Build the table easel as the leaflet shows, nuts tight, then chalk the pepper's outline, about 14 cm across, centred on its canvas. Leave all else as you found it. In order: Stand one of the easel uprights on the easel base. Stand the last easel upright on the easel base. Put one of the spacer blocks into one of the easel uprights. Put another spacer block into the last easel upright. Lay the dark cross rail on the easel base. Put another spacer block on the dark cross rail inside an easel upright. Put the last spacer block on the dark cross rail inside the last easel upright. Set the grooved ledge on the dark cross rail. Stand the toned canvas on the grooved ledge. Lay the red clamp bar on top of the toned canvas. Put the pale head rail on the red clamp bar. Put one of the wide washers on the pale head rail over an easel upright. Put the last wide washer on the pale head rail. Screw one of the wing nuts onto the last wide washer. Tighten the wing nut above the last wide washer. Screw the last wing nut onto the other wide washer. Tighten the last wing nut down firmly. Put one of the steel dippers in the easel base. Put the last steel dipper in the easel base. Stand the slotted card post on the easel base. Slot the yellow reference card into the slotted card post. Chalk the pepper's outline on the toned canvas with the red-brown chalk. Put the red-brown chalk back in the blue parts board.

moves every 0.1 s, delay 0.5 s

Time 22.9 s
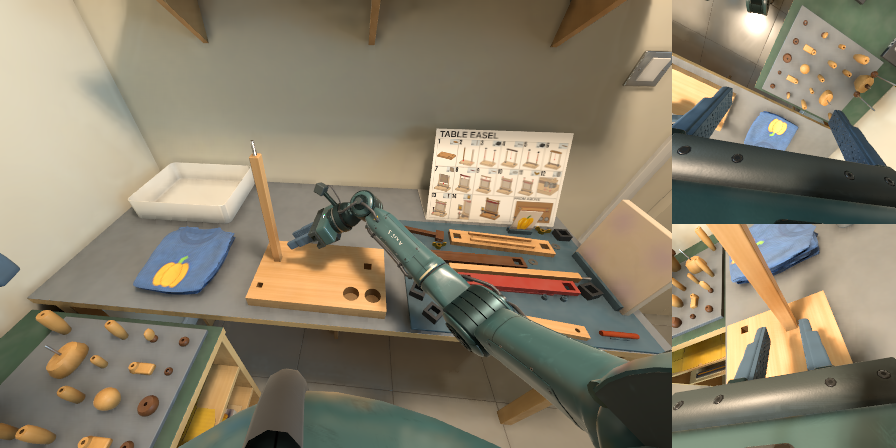C541 R471616369417556505516516597034e557592304 L415545282500600499402500482110e368523235

R561503510473528487500e534465507
R568501510473532488500e534464504
R573500508473535489500e535465499
R577499506473539490500e535466495
R579498503474541491500e534468491
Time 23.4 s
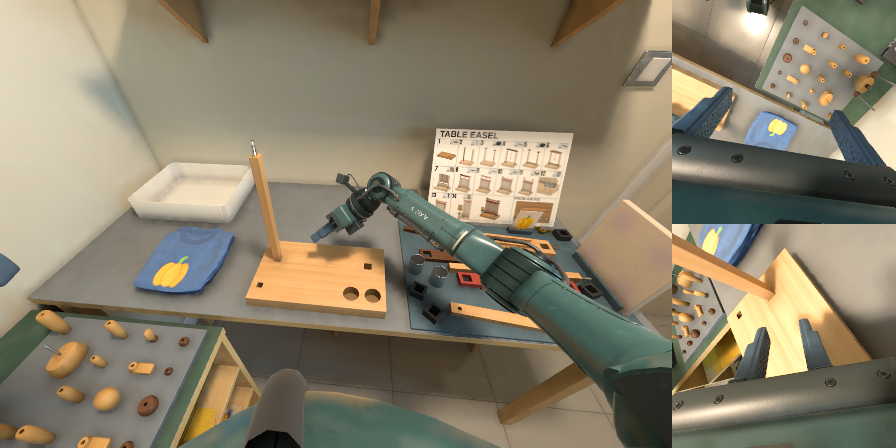C541 R489616373430571500545545577034e572578312 L415545282500600499402500482110e368523235

R580495499475543493500e534469487
R578494495476543495500e532472483
R575495491477543496500e529477482
R569495488478541498500e525479482
R563495485480540500500e524482481
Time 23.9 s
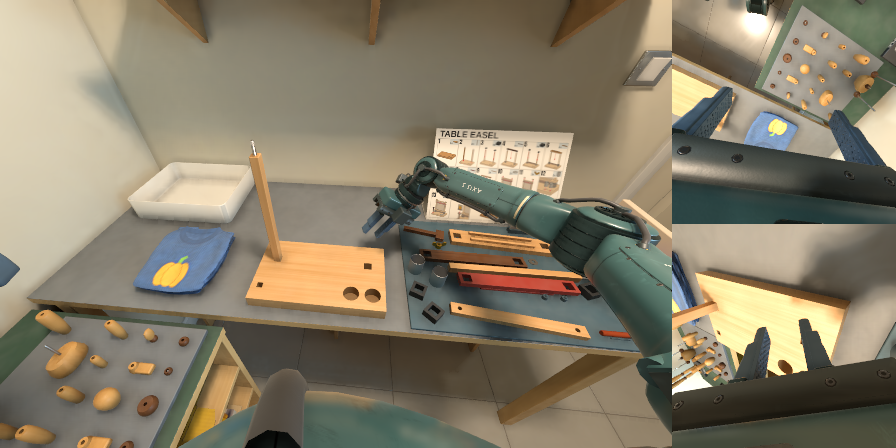C541 R530617378448585499585552499034e595555312 L415544282500600499402500482110e368523235

R556496484482537501500e522486478
R548498483484533501500e519489480
R541498485486529502500e516490483
R533498486489524503500e513495485
R525500488491519502500e510497488
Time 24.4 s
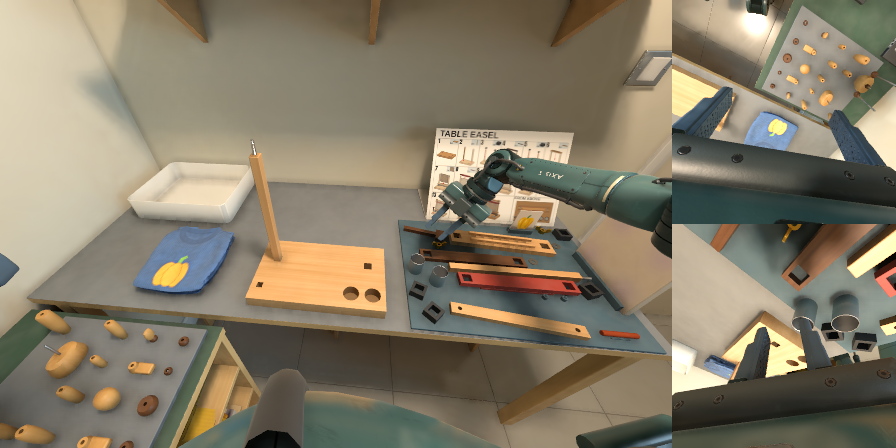C541 R568615375454589500560531426034e608545304 L415544282500600499402500482110e368523235

R518501491493514502500e506497492 Le500499498
R511500495496508501500 Le500503502
R505500498498503500500
hold
R499500500500500500500
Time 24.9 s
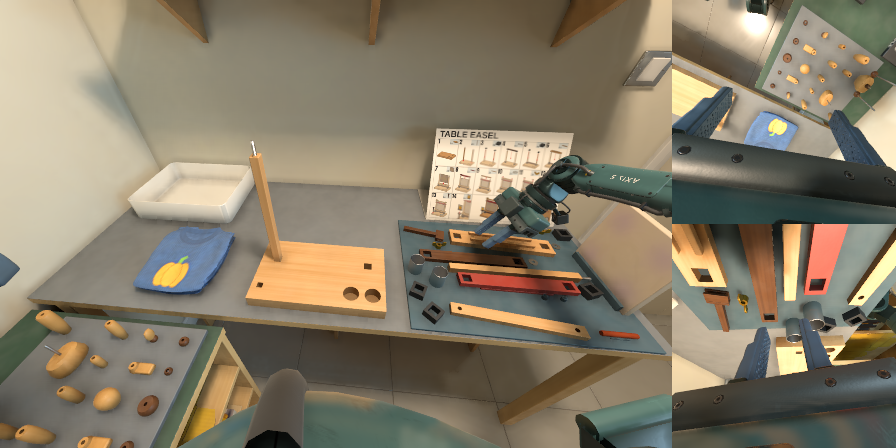C541 R594613366451587504502505400034e619539292 L415545282500600499402500482110e368523235

hold
R500500500500500500489
R499504501
R497511501
R494521500
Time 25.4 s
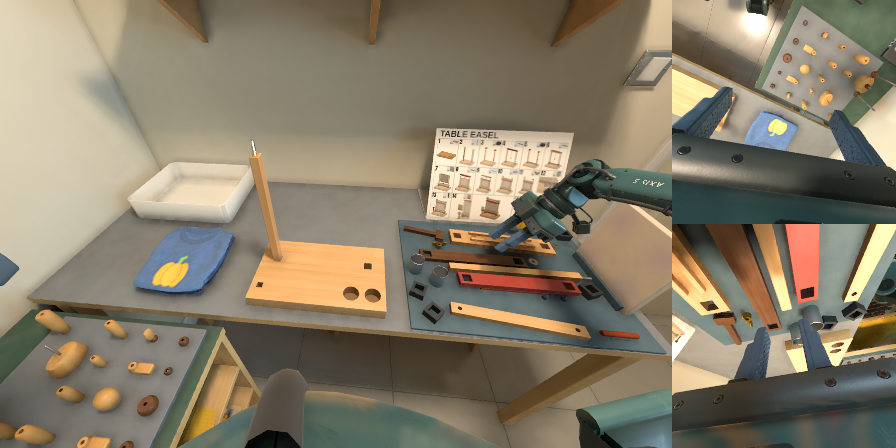C541 R598613364451587504491500400034e620538291 L415544282500600499402500482110e368523236

R492530500
R492533501
R493531501
R494524501
R496515500
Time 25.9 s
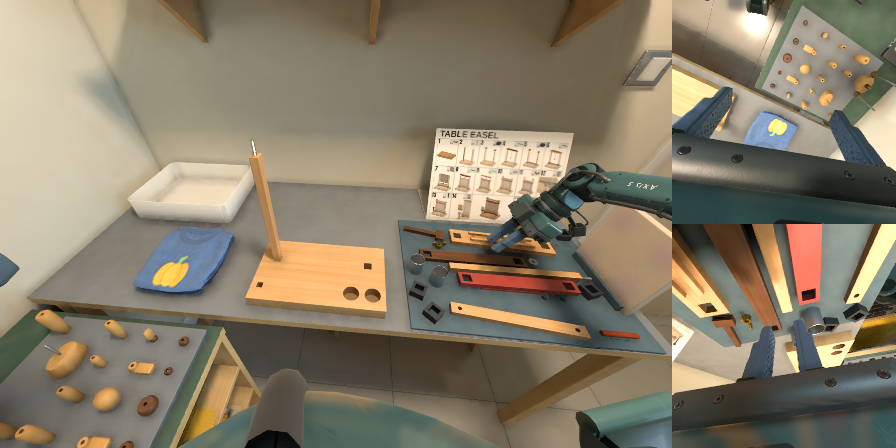C541 R597616364451587504491500400023e619539292 L415544282500600499402500482110e368523236

R497508500
hold
hold
hold
hold
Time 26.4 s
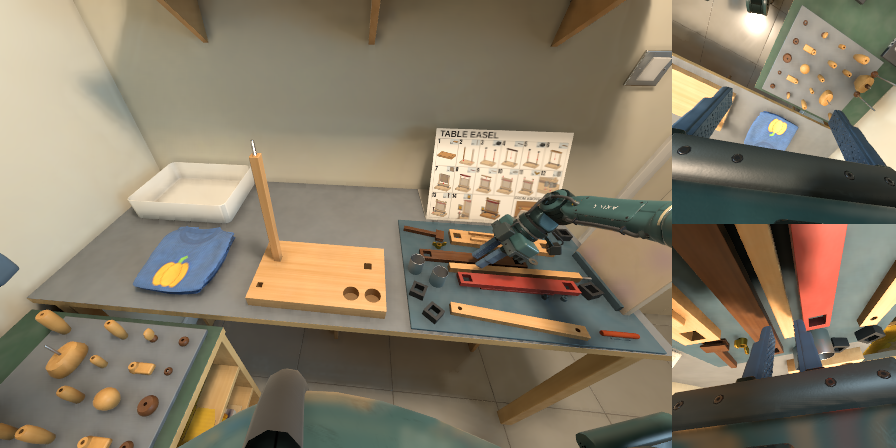C541 R593632364451587504491499400023e615546297 L415544282500600499402500482110e368523235

R499505500
R498511500
R497513500
R496512501
R497510501
R498508500
R499505500
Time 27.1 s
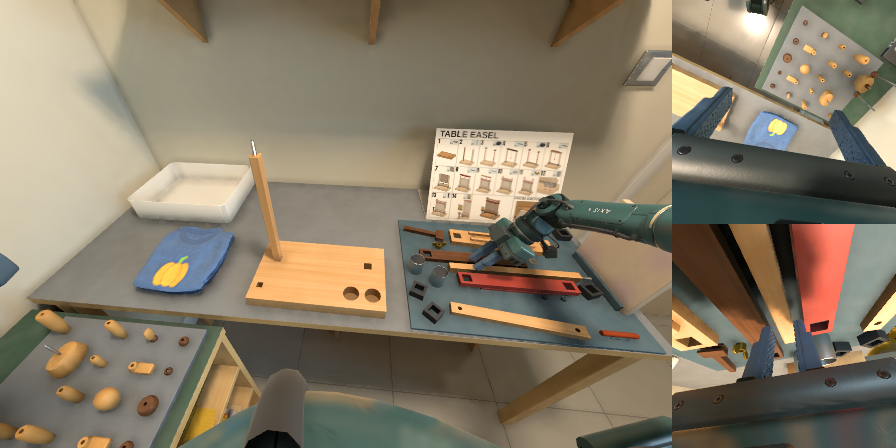C541 R592634364451587504491500400023e614547297 L415544282500600499402500482110e368523236

hold
hold
R500500500501501499477
hold
R500500500500500500500
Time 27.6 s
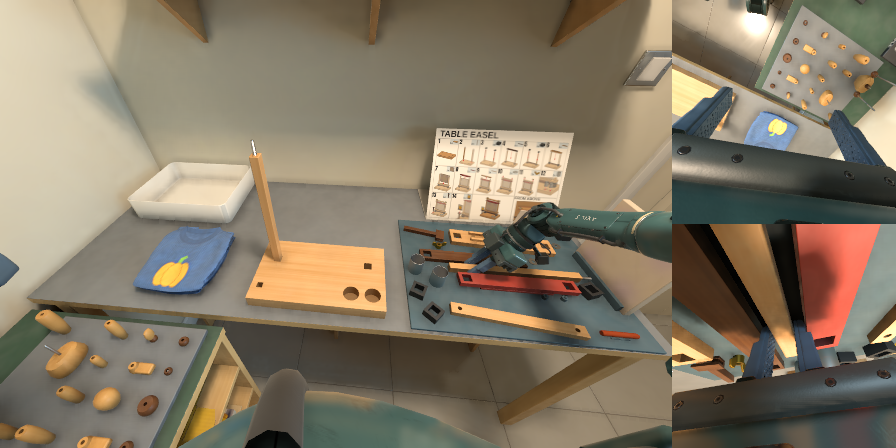C541 R591640364451587504491500400023e612551299 L415544282500600499402500482110e368523235

hold
hold
hold
R500492500
R499484500501499500500
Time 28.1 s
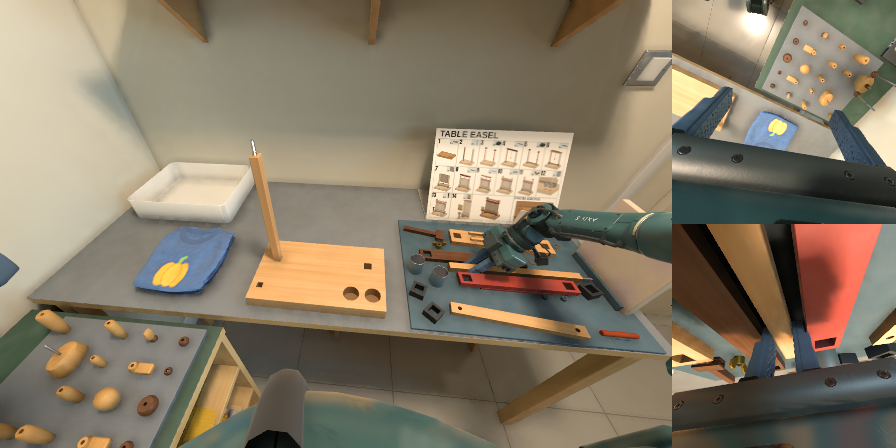C541 R591640364451587505490501400019e612550299 L415544282500600499402500482110e368523236

R494477501504496499500
R488474501507493499500
R486478502510490499500
R487485502512487499500
R488490502513486498500
R489491502514487498500
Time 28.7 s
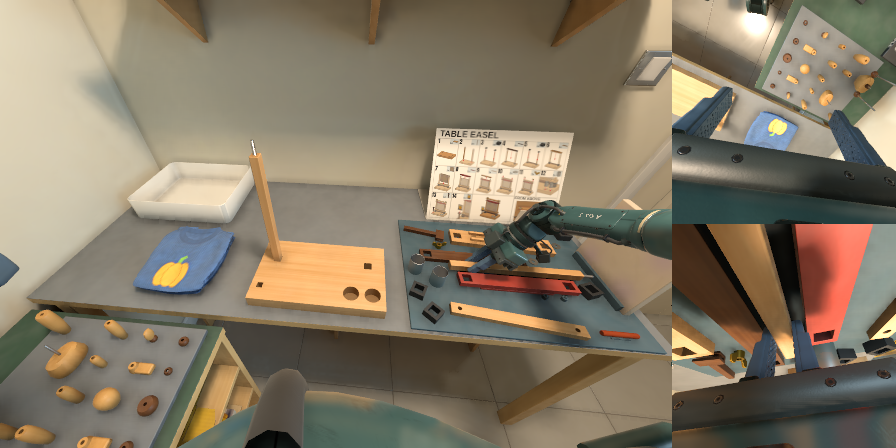C541 R591637364451587505491501400019e614548298 L415544282500600499402500482110e368523235

R489491501514487498500
R490491501513487499500
R489491502513487499500
R489492502513487498500
R488492501513487498500e503496496
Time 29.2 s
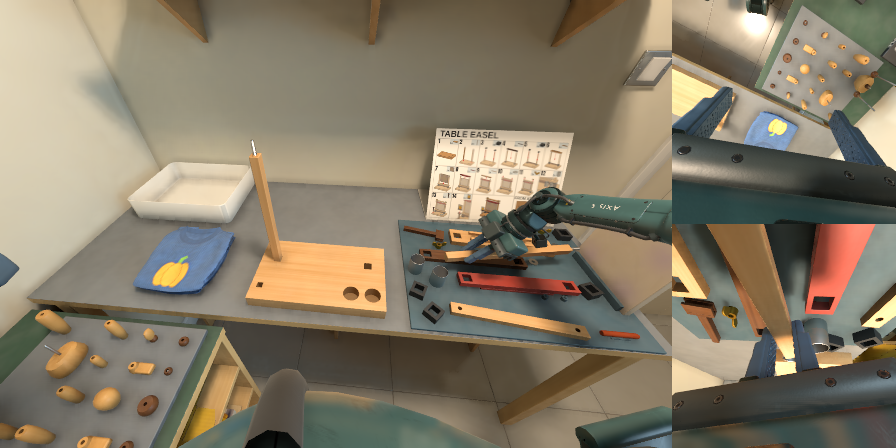C541 R584627365451586512511520403019e618543293 L415544282500600499402500482110e368523235

R487493501514487498500
R487494501514487498500
R487494501513486499500
R487494501513487499500
R487495500513487498500
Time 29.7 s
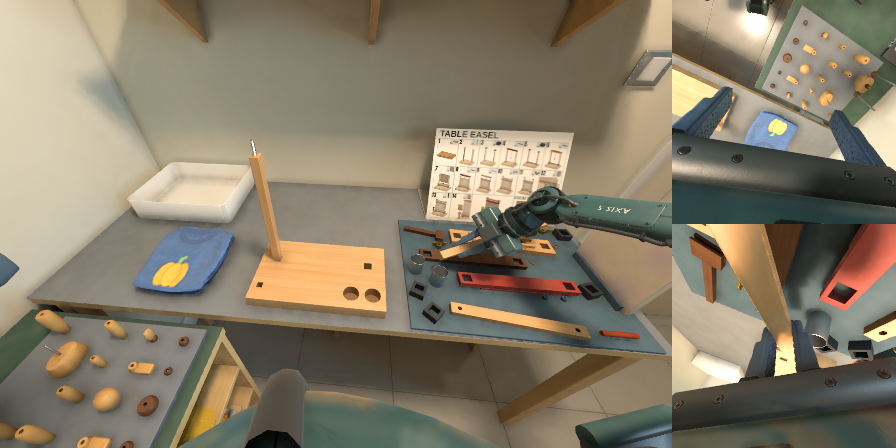C541 R578622366449583521534542416019e621542289 L415544282500600499402500482110e368523235

R486494501514487498500
R486495501514487499500
R486496500513487499500
R486496500513487498500
R486496500514487498500
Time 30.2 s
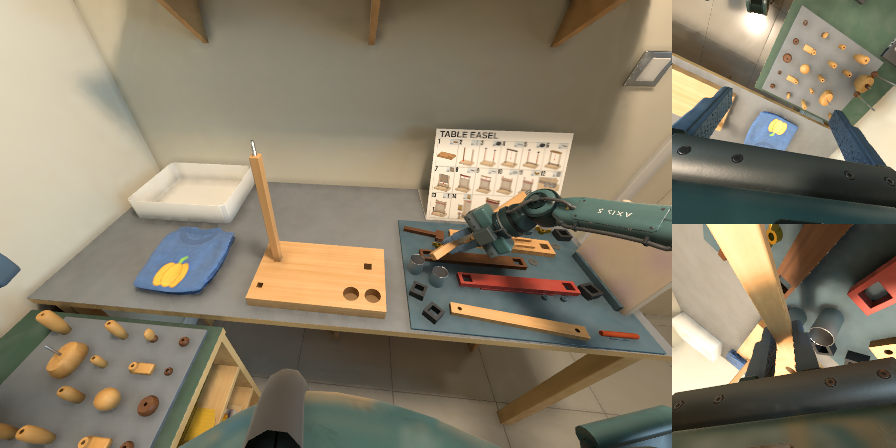C541 R571619366444578528554559441019e622543287 L415545282500600499402500482110e368523235

R486497500514486499500
R486497499513486499500
R485497499513487498500
R485497500514487498500
R485498500514487499500
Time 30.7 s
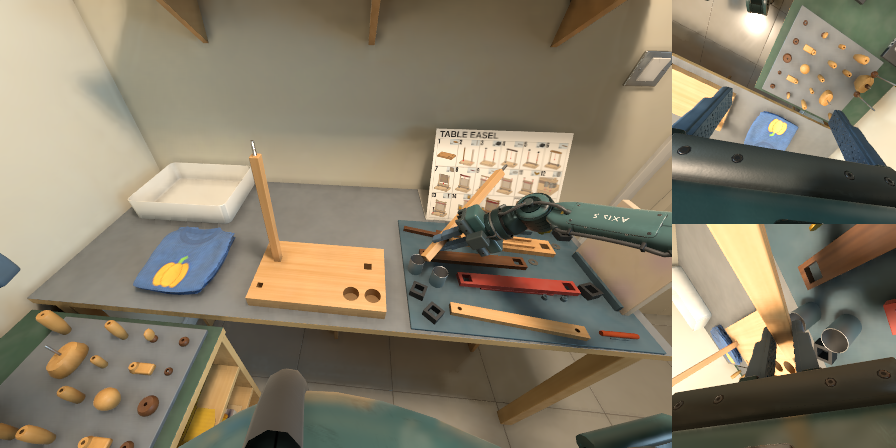C541 R563617366439572532567569472019e623544286 L415545282500600499402500482110e368523235

R486499499513487499500
R486498499513487498500
R486498499513486498500
R485498499514486499500
R485499499514487499500
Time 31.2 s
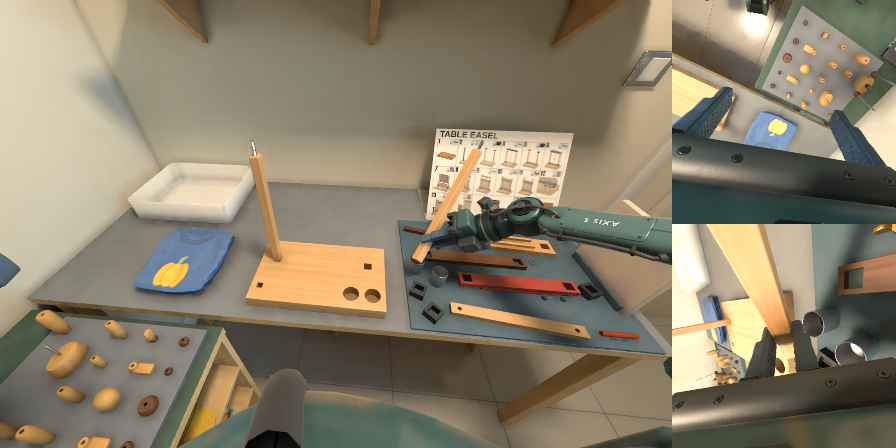C541 R555615366432566533571569508019e622547286 L415545282500600499402500482110e368523235

R486499499513487499500
R486499499513487498500
R485499498514486498500
R486499498514486499500
R486499498513487499500
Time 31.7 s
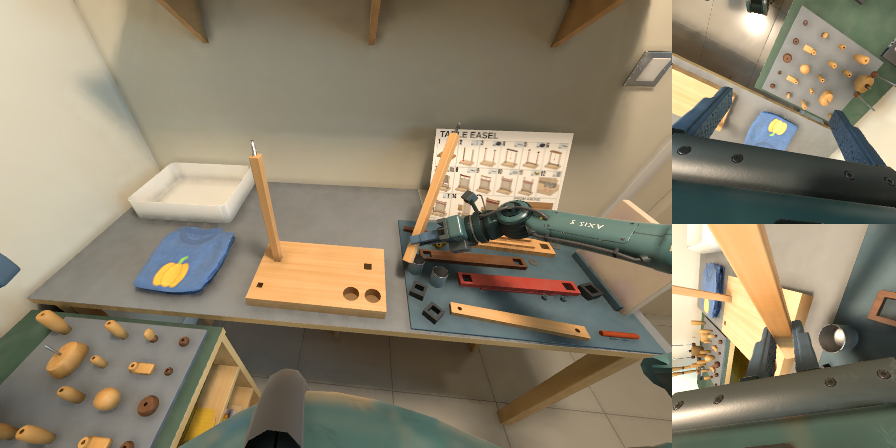C541 R547614366426559530566561543019e621551288 L415545282500600499402500482110e368523235

R486500498513487498500
R486500499514487498500
R485500498513487499500
R486499498513487499500
R486499498513486499500e492503509
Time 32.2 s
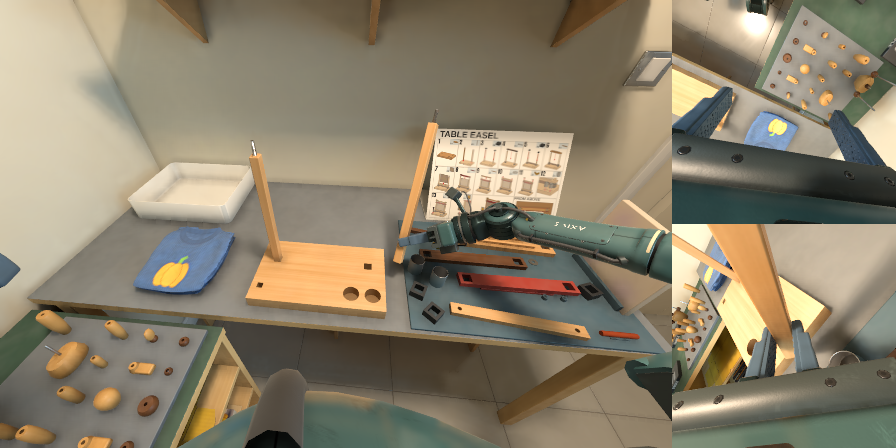C541 R539614365419554524551544574019e617556291 L415545282500600499402500482110e368523235

R486500498513487498500e492503509
R483501498513487498500
R482502498512488499500
R481506498509491499500
R483511499505495499500
